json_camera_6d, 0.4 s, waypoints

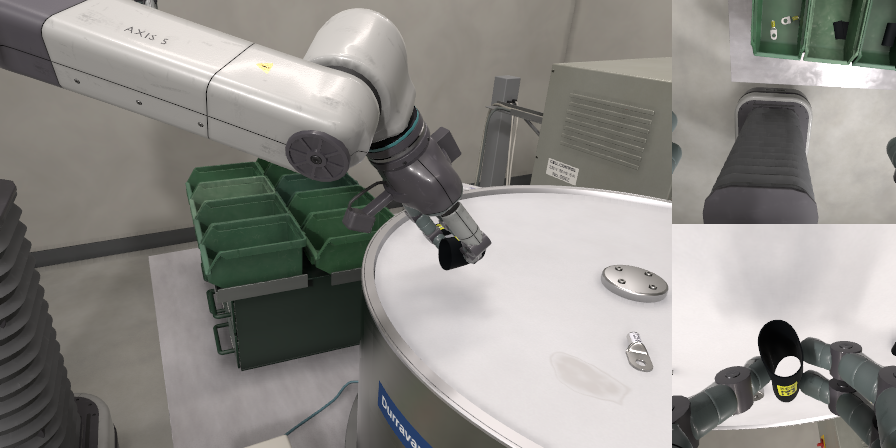R 136 23 525, 52 62 59, -41 -43 81, 15, tips 0 -15 144, 12 17 146, -12 17 146. L -334 -358 873, -1 90 43, 38 40 -83, 126, tips 0 75 145, 12 -74 147, -12 -74 147. Camera 417, 1 -91 -42
{"right": {"position": [0.136, 0.023, 0.525], "rotation": [-0.750, 0.661, -0.028, -0.405, -0.426, 0.809], "gripper": 0.015, "thumb": [0.000, -0.015, 0.144], "index": [0.012, 0.017, 0.146], "middle": [-0.012, 0.017, 0.146]}, "left": {"position": [-0.334, -0.358, 0.873], "rotation": [0.923, -0.157, 0.350, 0.384, 0.396, -0.834], "gripper": 0.126, "thumb": [0.000, 0.075, 0.145], "index": [0.012, -0.074, 0.147], "middle": [-0.012, -0.074, 0.147]}}

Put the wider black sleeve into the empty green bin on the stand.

{"right": {"position": [0.131, 0.014, 0.527], "rotation": [-0.737, 0.672, -0.072, -0.449, -0.406, 0.796], "gripper": 0.000, "thumb": [0.000, -0.011, 0.143], "index": [0.012, 0.012, 0.145], "middle": [-0.012, 0.012, 0.145]}, "left": {"position": [-0.333, -0.358, 0.874], "rotation": [0.923, -0.158, 0.350, 0.384, 0.395, -0.835], "gripper": 0.126, "thumb": [0.000, 0.075, 0.145], "index": [0.012, -0.074, 0.147], "middle": [-0.012, -0.074, 0.147]}}
